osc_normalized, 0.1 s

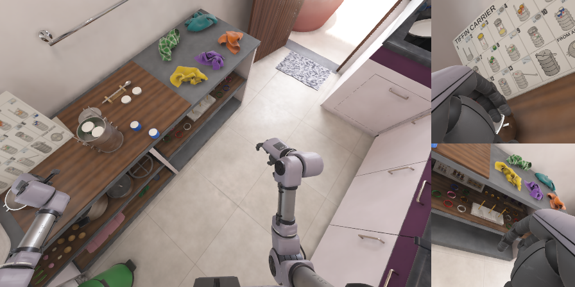R 419 -220 175, 2 1 -100, 90 43 2, 39, tips 15 10 124, 24 84 126, 5 43 74, -11 40 66, -27 37 59. L 345 748 128, 10 29 -95, -33 -89 -31, 32, tips 15 -23 124, 23 -71 125, 5 -71 125, -13 -71 121, -33 -71 109. Base. Camera 216 -2 856, 36 -1 -93, -3 -100 0

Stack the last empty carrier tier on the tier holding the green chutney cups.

[0.000, 0.000, 0.000, 0.000, 0.000, 0.000, 0.20, 0.000, 0.000, 0.000, 0.000, 0.000, 0.000, 0.000, 0.000, 0.000, 0.000, 0.000, 0.000, 0.000, 0.000, 0.000, -0.063, 0.113, -0.042, 0.003, -0.009, 0.047, 0.33, 0.000, 0.000, 0.000, 0.000, 0.000, 0.000, 0.000, 0.000, 0.000, 0.000, 0.000, 0.000, 0.000, 0.000, 0.000, 0.000, 0.000, 0.000]
